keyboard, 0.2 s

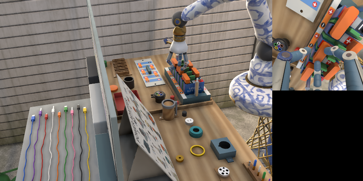R 182 704 1299, 0 100 1, 98 -1 20, 36, tips 0 -27 147, 23 13 145, -22 12 145. Base. Camera 838, -3 54 84, 100 5 0

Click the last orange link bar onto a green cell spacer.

> r13 z2 thumb 0 2 0 index 0 0 1
